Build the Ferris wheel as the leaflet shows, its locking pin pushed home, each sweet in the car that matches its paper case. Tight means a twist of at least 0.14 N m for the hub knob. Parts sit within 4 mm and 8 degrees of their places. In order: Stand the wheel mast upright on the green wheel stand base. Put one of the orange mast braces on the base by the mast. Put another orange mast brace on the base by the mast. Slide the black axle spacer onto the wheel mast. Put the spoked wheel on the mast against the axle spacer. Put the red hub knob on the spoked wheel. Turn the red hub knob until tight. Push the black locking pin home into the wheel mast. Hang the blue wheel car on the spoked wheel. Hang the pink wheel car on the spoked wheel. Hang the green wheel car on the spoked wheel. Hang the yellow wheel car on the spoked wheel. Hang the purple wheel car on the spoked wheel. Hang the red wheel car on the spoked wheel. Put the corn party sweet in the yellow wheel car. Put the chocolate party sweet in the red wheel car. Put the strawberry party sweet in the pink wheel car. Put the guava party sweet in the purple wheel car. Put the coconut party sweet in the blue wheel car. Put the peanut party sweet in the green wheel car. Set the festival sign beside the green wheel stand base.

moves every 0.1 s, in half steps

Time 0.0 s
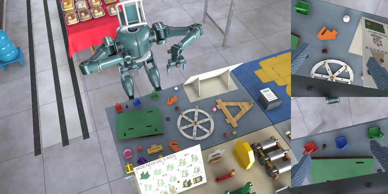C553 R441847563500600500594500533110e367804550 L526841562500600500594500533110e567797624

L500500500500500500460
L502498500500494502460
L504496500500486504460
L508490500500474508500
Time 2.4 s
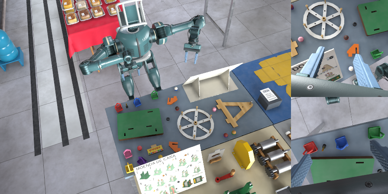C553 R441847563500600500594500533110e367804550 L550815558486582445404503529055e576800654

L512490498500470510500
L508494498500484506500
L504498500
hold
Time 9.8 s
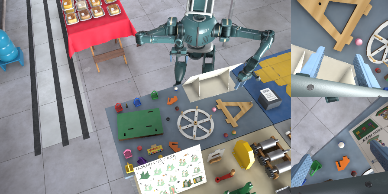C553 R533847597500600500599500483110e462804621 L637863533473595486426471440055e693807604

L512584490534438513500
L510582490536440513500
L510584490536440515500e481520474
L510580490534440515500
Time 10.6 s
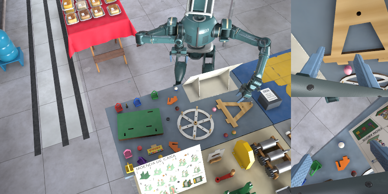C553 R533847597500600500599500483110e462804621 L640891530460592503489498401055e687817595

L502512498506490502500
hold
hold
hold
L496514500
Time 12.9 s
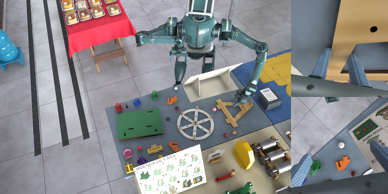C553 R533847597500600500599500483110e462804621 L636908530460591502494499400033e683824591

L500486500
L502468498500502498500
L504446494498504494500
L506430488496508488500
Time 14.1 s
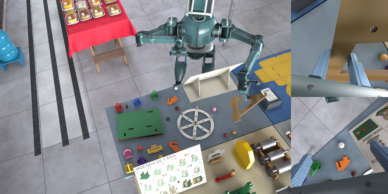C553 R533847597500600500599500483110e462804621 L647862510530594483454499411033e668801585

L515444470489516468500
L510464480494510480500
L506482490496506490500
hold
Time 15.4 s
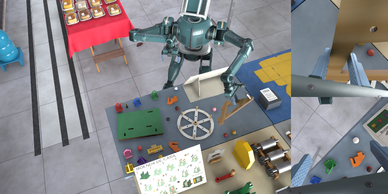C553 R514847599500600500596500472110e449804630 L619856496538588472439501421033e646797573

B517466442
B518464439
B519461435
B519461435
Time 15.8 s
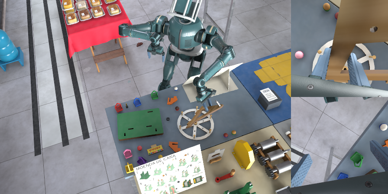C553 R486847608500600500589500455110e428804649 L570856488533588466426502433033e611797559

B518462437
B517464440
B516467444
B515471450
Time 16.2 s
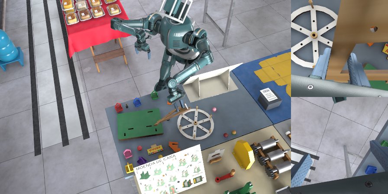C553 R460847620500600500581500441110e410804672 L523856488527588461415502447033e575797551

B513476458
B510481468
B507487478
B503493489
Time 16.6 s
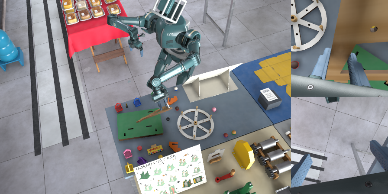C553 R449847628500600500575500434110e401804686 L501856491523588459411502454033e553797549

hold
hold
hold
hold
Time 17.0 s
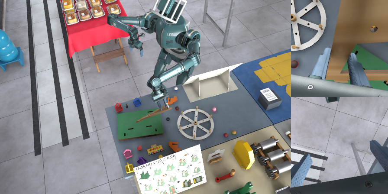C553 R448847628500600500575500434110e401804686 L500856491523588459411501454033e553797549

hold
hold
L498500500
L490504500494504496500e492508498
L480508500488508490500e480516496
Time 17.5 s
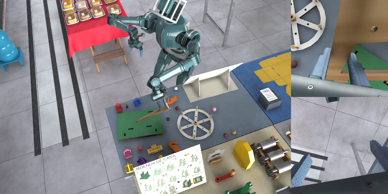C553 R448847628500600500575500434110e401804687 L499856491523587457411502455033e552798549

L462516499478514480500
L446520497467520473500e436520505
L430526498459526465500e418532512
L420530498455530461500e408548516
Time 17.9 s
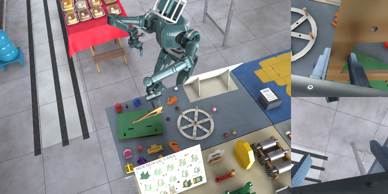C553 R448847628500600500575500434110e401804686 L489860490532571437407511466033e540803550

L416532496451532459500e404560522
L416530498451532459500e411574526
L424526500457528463500
L434522501465524469500
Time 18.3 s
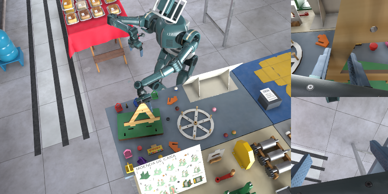C553 R448847628500600500575500434110e401804686 L472867490531536412407530479033e521816556

L454512501476516481500
L470508501484510488500
L486502500492506494500
L496500500
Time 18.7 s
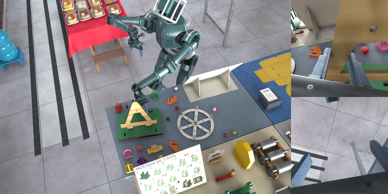C553 R448847628500600500575500434110e401804686 L464869490527521406409538483033e514822560

hold
hold
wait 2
L500502500
L502506500498498500500
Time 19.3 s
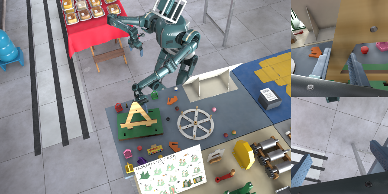C553 R448847628500600500575500434110e401804687 L465869490526521406409538483033e514822560

L502508500
L502510500498498502500
L502510498
L502510500
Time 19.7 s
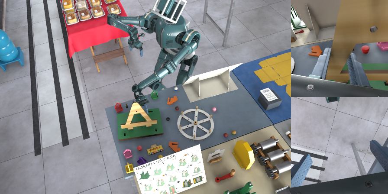C553 R448847628500600500575500434110e401804687 L465871490528521406409537482033e513824561

L502506500498500500500
L500504500
L500502500
L500502500
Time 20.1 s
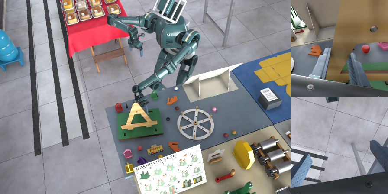C553 R448847628500600500575500434110e401804687 L465872490528520406409538481033e513825561

L500502500
L500504500
L500500500
hold
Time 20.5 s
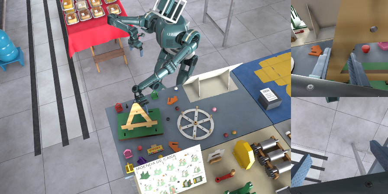C553 R448847628500600500575500434110e401804687 L465872490528519406409538481033e513826561

hold
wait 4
L500500502
L500500504
L500500506
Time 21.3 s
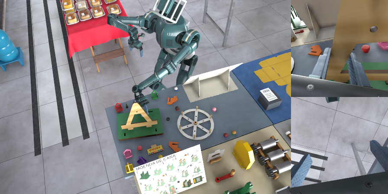C553 R448847628500600500575500434110e401804687 L465872490528520406409538481033e513825561

L500500504502500500500
L500500500506500502500
L500500494508500502500
L500500492508500502500
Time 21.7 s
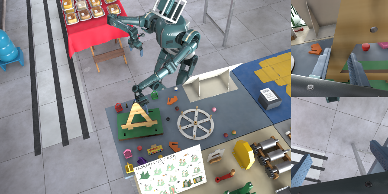C553 R448847628500600500575500434110e401804687 L465873490528523407409538482033e513825560

L500500490508500502500
L502498490510500502500
L502498490510500502500
L502500490508500502500
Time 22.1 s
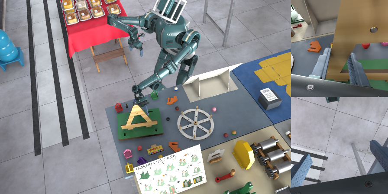C553 R448847628500600500575500434110e401804687 L465873488527530409409538485033e514824559

L500502490508500502500
L502502488508500502500
L502502490508500502500
L502504492
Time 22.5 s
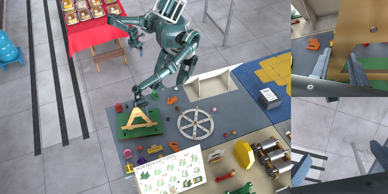C553 R448847628500600500575500434110e401804687 L466873486527536411408538488033e515824559

L500506494502500500500
L500510498
L500512500
L500512500
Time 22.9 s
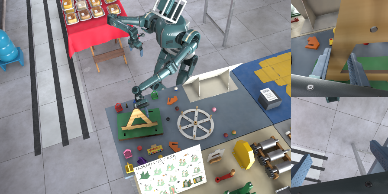C553 R448847628500600500575500434110e401804687 L466875485527537411408538488033e515825559

L500510498
L500508500
L500508500
hold
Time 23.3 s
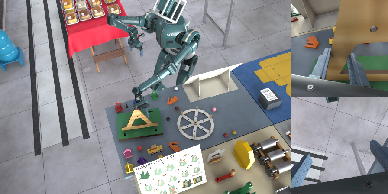C553 R448847628500600500575500434110e401804687 L466877485527536411408538488033e514827560

hold
L500500500500500500500
hold
hold
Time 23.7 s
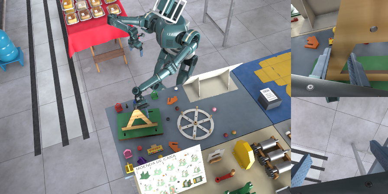C553 R448847628500600500575500434110e401804687 L466877485527536411408538488033e514826560

hold
hold
L500502500500500500522
hold
hold
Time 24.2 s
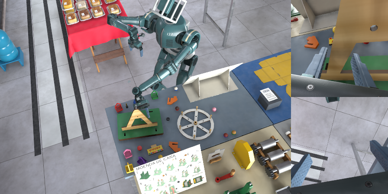C553 R448847628500600500575500434110e401804687 L466877485527536411408538488051e514827560

hold
hold
hold
L498498504
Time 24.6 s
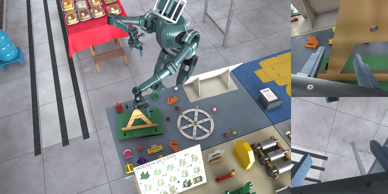C553 R448847628500600500575500434110e401804687 L466877485527536411408538488055e514827560

L494496516502500500500
L491492530
L489484544
L503480544506504496540
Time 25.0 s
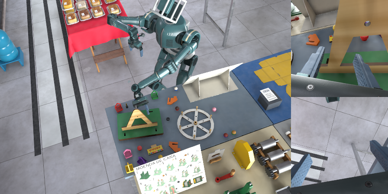C553 R448847628500600500575500434110e401804687 L464875492527537411408539489055e514824559

L533480527514512486540
L568484503524522477540
L592488486531528471532e619448445
L607490474537532467500e637460449
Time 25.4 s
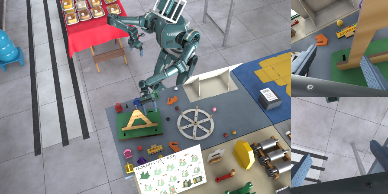C553 R448847628500600500575500434110e401804687 L478871492519549415416553512088e530813551

L609494464537532467500
L607496456535532467500e623488475
L607500450533530467500e616500486
L603504444533530469500e598498496
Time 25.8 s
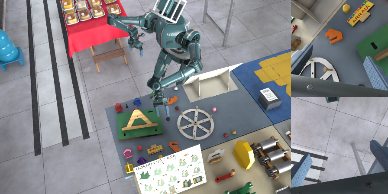C553 R448847628500600500575500434110e401804687 L501871483515566426436564544097e557809545

L599504442531528471500e580502500
L587502446527526473500e562516501
L577502452524522477500
L561504463518516482500
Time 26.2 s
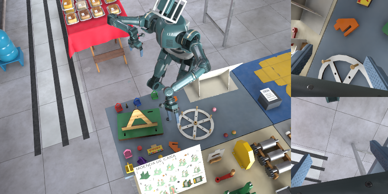C553 R448847628500600500575500434110e401804687 L518872473515577437456562565097e571811546

L539502475512512488500
L522500486508508494500
L510500494
L502500498500500498500
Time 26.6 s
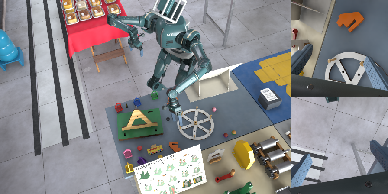C553 R448847628500600500575500434110e401804687 L522872470515579440462560570097e573812546

L500500500
hold
hold
B501500500
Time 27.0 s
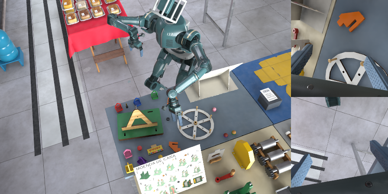C553 R448847628500600500575500434110e401804687 L522872470516578440462561570097e573812546

B505497502
B512493505
B521487510
B530482513
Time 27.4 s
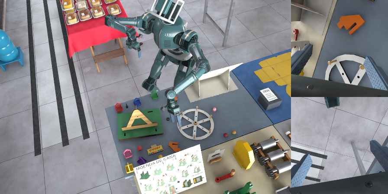C553 R443847625500600500576500435110e396804683 L520872468517578440461561569097e569812545

B538478516
B545474519
B551471522
B556469524
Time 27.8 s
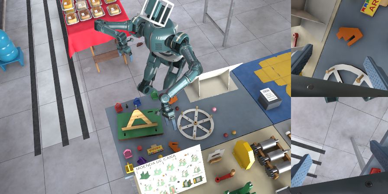C553 R424847613500600500580500440110e376804670 L510872461520578441457561567097e556812541

B559467525
B561466526
B563464527
B562465527
